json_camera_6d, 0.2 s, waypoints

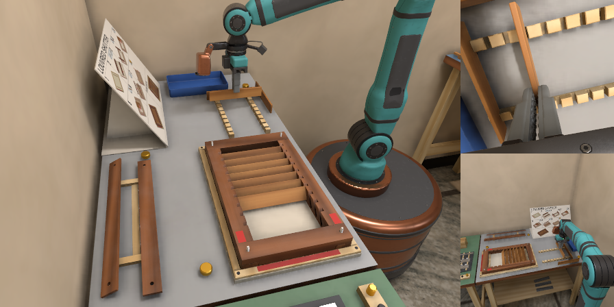R 20 -224 1133, 0 82 57, 24 56 -80, 5. Camera 607, 2 -78 -62
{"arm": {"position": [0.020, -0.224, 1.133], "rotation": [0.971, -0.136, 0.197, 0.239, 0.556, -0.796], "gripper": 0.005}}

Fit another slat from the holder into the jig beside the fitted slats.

{"arm": {"position": [0.031, -0.193, 1.078], "rotation": [0.971, -0.135, 0.197, 0.238, 0.475, -0.847], "gripper": 0.000}}
